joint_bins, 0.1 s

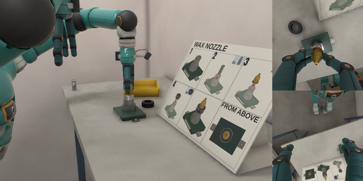R joints 139 57 -52 107 127 -115 4, 361 -89 259, 0 0 -100, 0 100 0, 126, tips 0 -75 146, 12 74 147, -12 74 147. L joints 142 65 -97 95 115 -87 141, 528 153 102, -1 1 -100, -10 -99 -1, 20, tips 0 19 145, 12 -19 146, -12 -18 146. Torso joints 348. Base. Camera 491 -750 342, 7 96 -27, 100 -8 -2

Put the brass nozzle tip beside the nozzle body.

128 128 128 128 128 128 128 255 128 128 128 128 128 128 128 128 128 130 128 129 126 130 125 127 11 128 127 127 128 128 128 128 128 128 128 128 128 128
